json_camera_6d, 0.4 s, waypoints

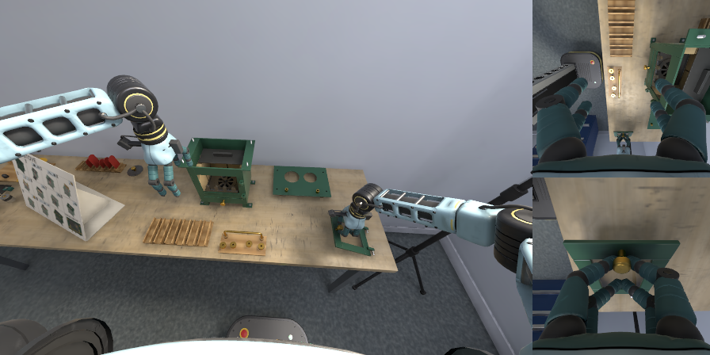R 306 200 742, 0 64 77, 6 -77 63, 6, tips 19 -10 130, 19 12 131, -19 6 130, -19 -5 130. L -245 -4 521, 0 64 77, 6 -77 64, 88, tips 18 52 131, 19 -52 131, -19 -52 131, -19 52 131. Base. Camera 783, 0 -64 -77
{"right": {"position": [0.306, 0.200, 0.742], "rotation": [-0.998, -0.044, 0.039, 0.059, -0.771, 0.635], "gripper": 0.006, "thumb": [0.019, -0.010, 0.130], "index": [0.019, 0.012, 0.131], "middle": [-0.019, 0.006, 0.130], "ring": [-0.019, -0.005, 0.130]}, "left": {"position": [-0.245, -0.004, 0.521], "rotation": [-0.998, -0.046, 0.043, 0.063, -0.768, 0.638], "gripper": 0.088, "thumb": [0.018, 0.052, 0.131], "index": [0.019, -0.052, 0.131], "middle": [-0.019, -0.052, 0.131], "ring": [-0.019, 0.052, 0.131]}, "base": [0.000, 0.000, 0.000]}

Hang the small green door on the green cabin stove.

{"right": {"position": [0.359, 0.166, 0.697], "rotation": [-0.998, -0.051, 0.044, 0.067, -0.766, 0.639], "gripper": 0.000, "thumb": [0.019, 0.000, 0.126], "index": [0.019, -0.005, 0.123], "middle": [-0.019, -0.009, 0.122], "ring": [-0.019, 0.008, 0.123]}, "left": {"position": [-0.245, -0.004, 0.522], "rotation": [-0.998, -0.046, 0.043, 0.063, -0.768, 0.637], "gripper": 0.088, "thumb": [0.018, 0.052, 0.131], "index": [0.019, -0.052, 0.131], "middle": [-0.019, -0.053, 0.132], "ring": [-0.019, 0.053, 0.132]}, "base": [-0.001, -0.001, 0.000]}
